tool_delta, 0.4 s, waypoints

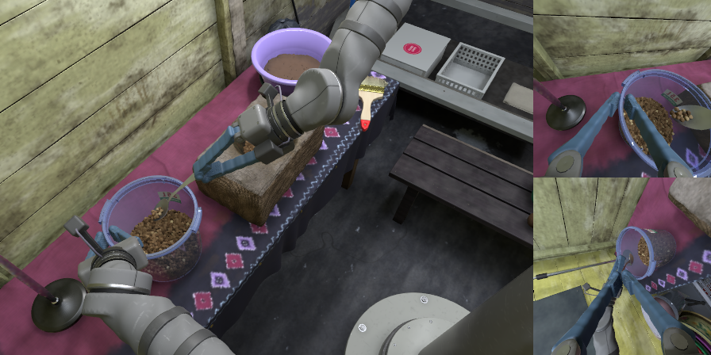R -123 561 414, -82 56 -13, 54 82 19, 0. L -320 691 353, -42 61 67, 85 0 53, 9. Camera 850, -2 81 58, 100 2 0

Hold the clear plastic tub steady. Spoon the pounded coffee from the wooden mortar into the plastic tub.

R504471515469496496499 L500500500500500501491
